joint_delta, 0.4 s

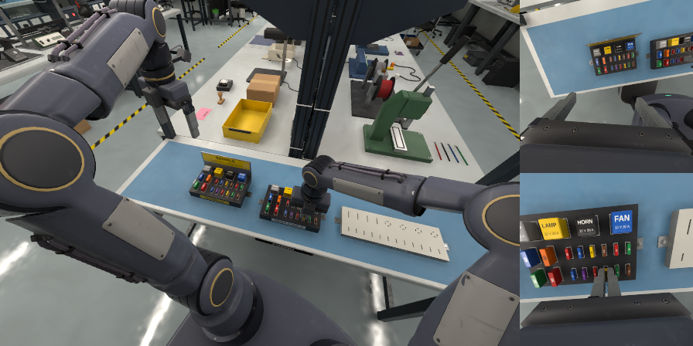R joints -21 52 30 93 -43 63 56, 396 83 54, 0 0 -100, 27 -96 0, 4. L joints 9 -6 -14 77 -20 100 -28, 298 456 338, 0 0 -100, 0 -100 0, 110. Torso joints 480. Base. Camera 38 42 651, 56 34 -76, 52 -85 0

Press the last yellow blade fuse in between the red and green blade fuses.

R500517487506488477506496 L500502500498500501500500 B500500500
